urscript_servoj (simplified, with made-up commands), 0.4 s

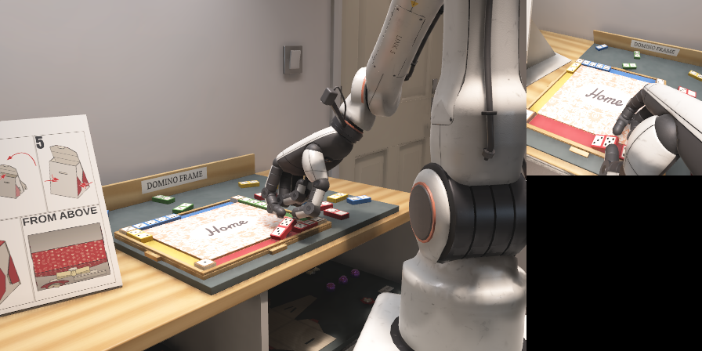R joints 60 -3 134 34 59 -78, 379 -219 53, 4 47 -88, 92 -35 -15, 8, tips 24 44 155, 25 86 156, 9 62 94, -14 59 84, -31 57 76. Torso joints 449. Base. Camera 50 648 372, 39 -89 -24, -92 -40 -2
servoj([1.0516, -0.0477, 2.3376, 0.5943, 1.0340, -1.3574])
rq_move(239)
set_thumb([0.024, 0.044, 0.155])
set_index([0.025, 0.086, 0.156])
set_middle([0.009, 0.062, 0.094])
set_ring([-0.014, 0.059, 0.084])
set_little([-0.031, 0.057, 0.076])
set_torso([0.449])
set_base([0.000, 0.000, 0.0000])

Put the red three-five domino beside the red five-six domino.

servoj([1.0511, -0.0320, 2.3410, 0.6145, 1.0190, -1.3740])
rq_move(255)
set_thumb([0.024, 0.048, 0.153])
set_index([0.025, 0.083, 0.155])
set_middle([0.009, 0.062, 0.095])
set_little([-0.030, 0.057, 0.077])
set_base([0.000, 0.000, 0.0001])
